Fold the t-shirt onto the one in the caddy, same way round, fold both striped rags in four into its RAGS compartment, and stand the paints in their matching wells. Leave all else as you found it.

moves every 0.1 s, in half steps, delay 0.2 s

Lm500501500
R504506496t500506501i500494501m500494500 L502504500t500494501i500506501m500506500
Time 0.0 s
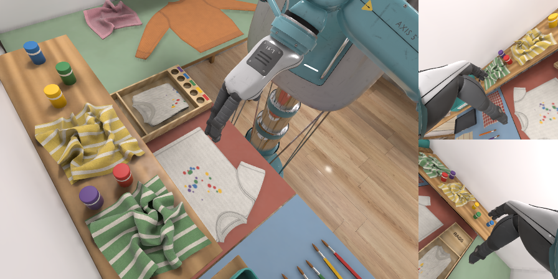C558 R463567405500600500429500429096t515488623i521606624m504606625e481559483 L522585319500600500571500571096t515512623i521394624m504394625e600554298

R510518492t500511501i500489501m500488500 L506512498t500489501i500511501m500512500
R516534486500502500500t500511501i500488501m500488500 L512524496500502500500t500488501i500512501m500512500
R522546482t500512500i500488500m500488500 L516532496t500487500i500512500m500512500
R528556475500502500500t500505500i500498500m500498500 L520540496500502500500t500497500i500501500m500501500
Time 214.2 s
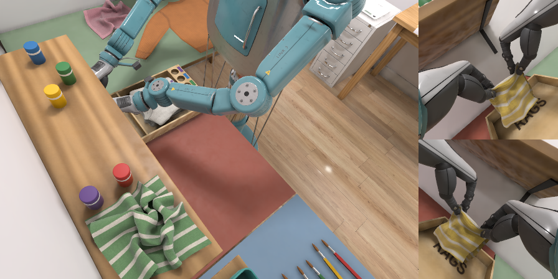C558 R423677392482586452444451433000t514539625i522552626m504556624e474628495 L436677375449586496580549536000t515460624i521446627m505444624e543621360

R496494496
hold
hold
hold
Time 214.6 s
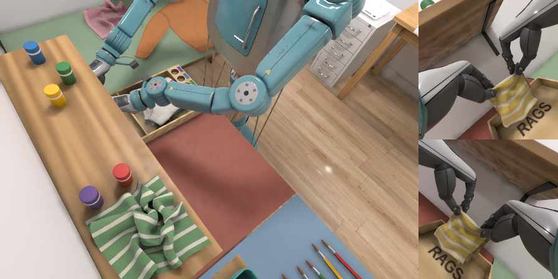C558 R422675391482585451444450434000t514539625i522552626m504556624e473627494 L435675374448586496579550536000t515460624i521446627m505444624e542620359

hold
hold
R500498500 L500498500
Re494508506 Le498502490
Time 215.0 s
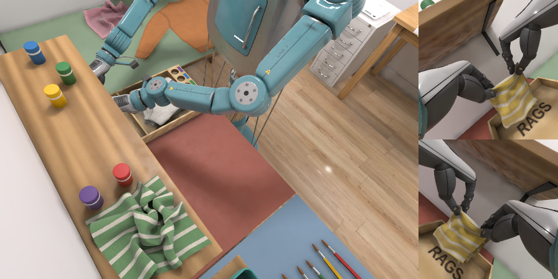C558 R422675391482585451444450434000t514539625i522552626m504556624e473627494 L435675374448585496579550536000t515460624i521446627m505444624e542620359

Re490514512 Le498508482
Re486520514 L500500500e500516480
Re484524516 Le500520478
R500498502e482528516 Le500522476
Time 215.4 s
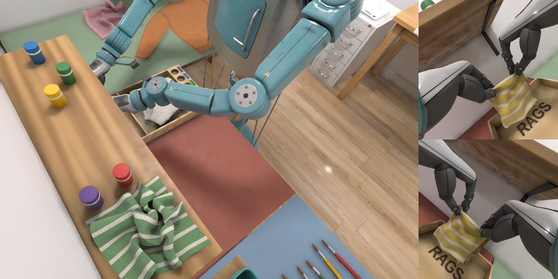C558 R422675391482585451444450434000t514539625i522552626m504556624e472628495 L435675374448585496579550536000t515460624i521446627m505444624e542621357

Re482528516 Le498524476
Re482528514 Le498524476
Re482528512 Le498524476
Re482526510 Le496524478
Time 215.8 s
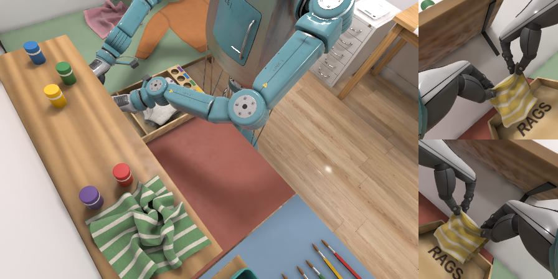C558 R422675391482585451444450434000t514539625i522552626m504556624e468634498 L435675374448585496579550536000t515460624i521446627m505444624e542625353

R500500500e484522508 L500500500e496520482
Re488518506 Le498516486
L500502498
R500502500e496508502 Le498508496
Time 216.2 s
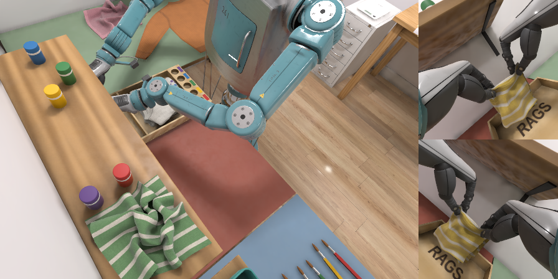C558 R422675391482585451444450434000t514539625i522552626m504556624e465640501 L435675374448585496579550536000t515460624i521446627m505444624e541630348

R500500500e498506500 L500500500
hold
hold
R500502500
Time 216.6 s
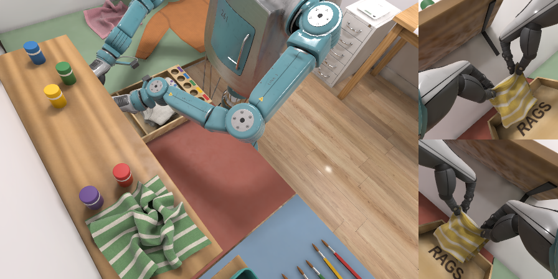C558 R422675391482585451444450434000t514539625i522552626m504556624e464642501 L435675374448585496579550536000t515460624i521446627m505444624e541632347

hold
hold
hold
hold
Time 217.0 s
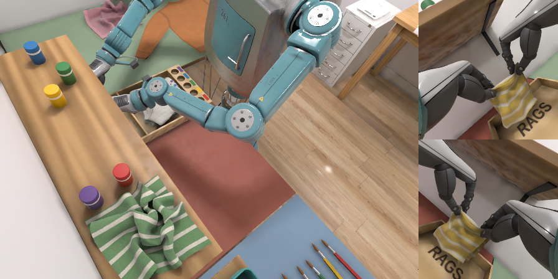C558 R422675391482585451444450434000t514539625i522552626m504556624e464642501 L435675374448585496579550536000t515460624i521446627m505444624e541632347

hold
R494500496 L494500496
R488500492 L488500490
R480500484500502502500 L480500482498502502500
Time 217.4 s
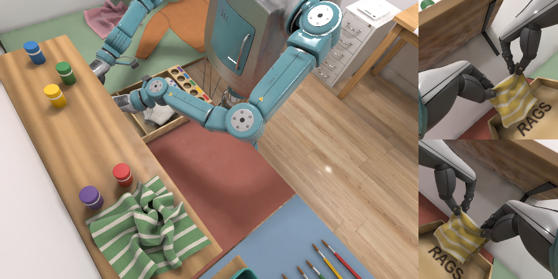C558 R422675391482585451444450434000t514539625i522552626m504556624e464642501 L435675374448586496579550536000t515460624i521446627m505444624e541632347

R476502480498502502500 L474500479
R472500479498502502500 L470500477498502502500
R470500479498502502500 L470500477500502504500
R472500479498502502500 L470500477500502504500
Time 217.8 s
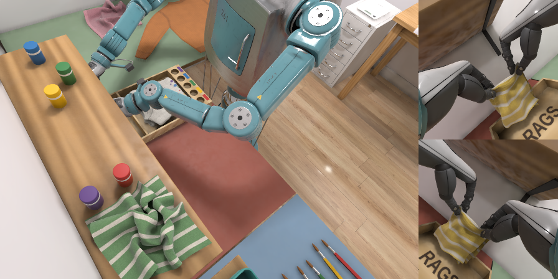C558 R417675388481585450444449435000t514539625i522552626m504556624e463641497 L430675370447585496579551534000t515460624i521446627m505444624e539631348

R474500481498502502500 L472500477498502502500
R476500480498502502500 L474500479498504502500e482490508
R476500482498502502500 L476500480498502504500e484490508
R478500484498502502500 L478502482498502504500
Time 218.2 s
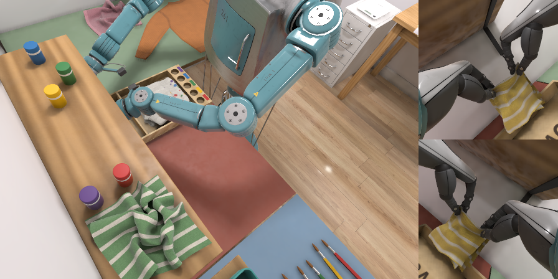C558 R411675383479584450444447436000t514539625i522552626m504556624e462639490 L423675366446584496579552533000t515460624i521446627m505444624e536631350

R480500486498504502500 L480500484
R484502488498504502500 L482500486500502502500
R486500488498502502500 L484500486500502504500
R488500490498502504500 L486500488498502504500
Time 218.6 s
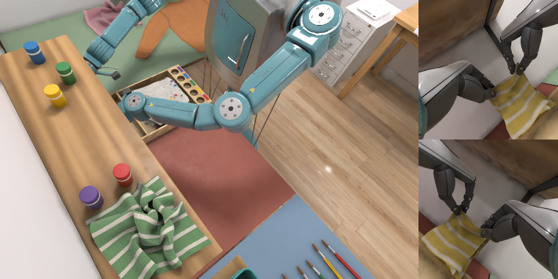C558 R407675380477583449443446438000t514539625i522552626m504556624e462638485 L419675362444583496578554531000t515460624i521446627m505444624e532629352

R490500490 L490502490498502502500
R492502494498502502500 L492502494498502502500
R492502496496502502500 L494502496
R496508498 L496506496500502502500
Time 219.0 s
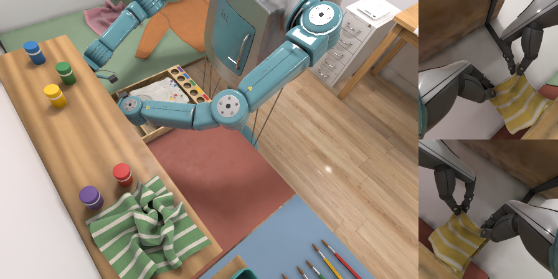C558 R404675378475582448444444439000t514539625i522552626m504556624e463638481 L416676360442581496577556529000t515460624i521446627m505444624e531629355

R496514498 L496512498
R498520498 L498520498
R498524498 L500526500
R500522500 L500522500
